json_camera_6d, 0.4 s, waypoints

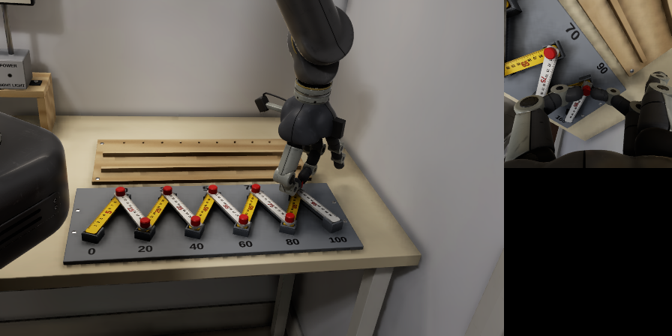R 88 28 934, -6 84 54, 54 -43 72, 11, tips 0 -20 158, 30 112 168, 0 14 160, -30 111 168. Camera 520, 10 -86 -50
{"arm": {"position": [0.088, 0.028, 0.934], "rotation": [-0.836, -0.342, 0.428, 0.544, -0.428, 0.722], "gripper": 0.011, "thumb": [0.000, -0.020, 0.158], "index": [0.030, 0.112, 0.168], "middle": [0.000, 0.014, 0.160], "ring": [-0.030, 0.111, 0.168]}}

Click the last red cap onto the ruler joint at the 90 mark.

{"arm": {"position": [0.087, 0.029, 0.936], "rotation": [-0.836, -0.342, 0.429, 0.545, -0.427, 0.722], "gripper": 0.000, "thumb": [0.000, -0.018, 0.157], "index": [0.030, 0.115, 0.165], "middle": [0.000, 0.009, 0.158], "ring": [-0.030, 0.110, 0.169]}}
